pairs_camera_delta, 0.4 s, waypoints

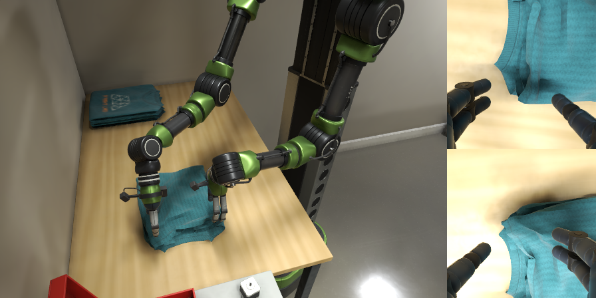R -214 220 972, -5 80 60, -28 -59 76, 72, tips 0 -45 145, 12 44 147, -12 44 146. L -30 188 1015, -10 80 59, -28 -59 76, 72, tips 0 45 145, 12 -44 146, -12 -44 147. Base. Camera 1716, 1 -77 -64

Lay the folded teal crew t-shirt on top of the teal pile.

R: position x=-6 y=-12 z=+12 rotation rx=+1.6 ry=-0.3 rz=+0.4 grip=+1 thumb thumb_x=+0 thumb_y=-1 thumb_z=+0 index index_x=+0 index_y=+0 index_z=+0 middle middle_x=+0 middle_y=+0 middle_z=+0 | L: position x=-6 y=-11 z=+12 rotation rx=+1.6 ry=-0.3 rz=+0.4 grip=+1 thumb thumb_x=+0 thumb_y=+0 thumb_z=+0 index index_x=+0 index_y=-1 index_z=+0 middle middle_x=+0 middle_y=+0 middle_z=+0 | base forward=+0 left=+0 turn_left=+0.0
